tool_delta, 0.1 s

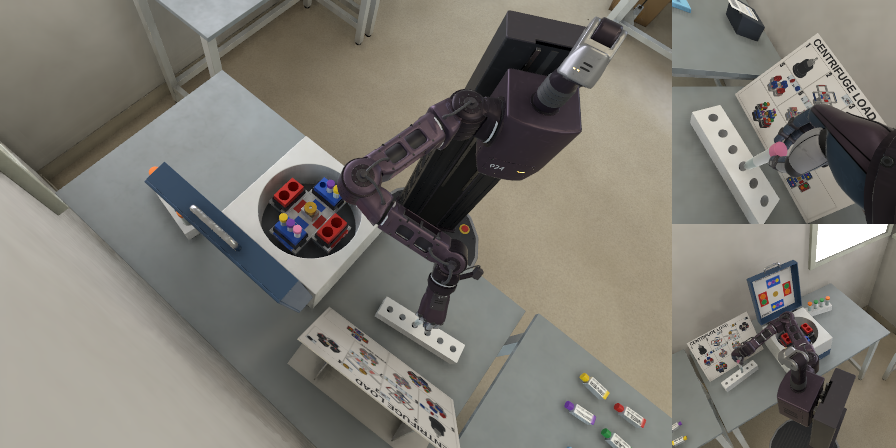R 330 1011 182, 0 100 0, -18 -1 -98, 15, tips 13 24 105, 20 52 106, 5 52 106, -8 33 49, -18 34 44. Base. Camera 1932, 9 92 38, 100 -10 0

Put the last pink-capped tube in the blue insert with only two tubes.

R500500498500500500485t501509498i499496499m500495498r500501499l500500500 B500500500
